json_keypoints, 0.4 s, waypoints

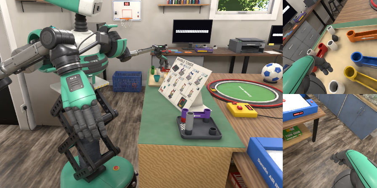R 560 -349 1074, -8 34 -94, 85 -47 -24, 96, tips 15 -12 123, 21 106 124, 4 106 125, -13 107 122, -28 104 102. L -1 871 858, 1 -1 -100, -1 -100 1, 56, tips 15 -11 125, 24 -82 125, 7 -83 125, -10 -41 66, -22 -39 60. Base. Camera 945 -636 1338, -58 72 -38, 78 62 0
{"right": {"points": [569.3, -389.0, 1186.9, 511.1, -321.3, 1088.1, 609.4, -376.3, 1060.5], "thumb": [14.9, -12.1, 123.1], "index": [21.1, 105.7, 124.2], "middle": [3.9, 106.3, 125.3], "ring": [-12.5, 106.7, 121.6], "little": [-28.1, 104.4, 102.2]}, "left": {"points": [-2.3, 872.0, 978.0, -1.2, 833.0, 858.3, -0.7, 909.1, 857.7], "thumb": [14.6, -11.1, 124.6], "index": [23.6, -82.0, 125.4], "middle": [6.7, -82.5, 125.2], "ring": [-10.0, -40.6, 66.1], "little": [-21.5, -39.0, 59.7]}, "base": [0.0, 0.0, 0.000]}

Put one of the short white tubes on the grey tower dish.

{"right": {"points": [569.3, -388.7, 1187.1, 511.0, -321.0, 1088.2, 609.4, -376.1, 1060.6]}, "left": {"points": [-14.8, 877.4, 967.6, -13.7, 838.9, 847.8, -13.3, 915.2, 847.5], "thumb": [14.7, -11.2, 124.6], "index": [23.6, -82.1, 125.5], "little": [-21.3, -39.0, 59.8]}}
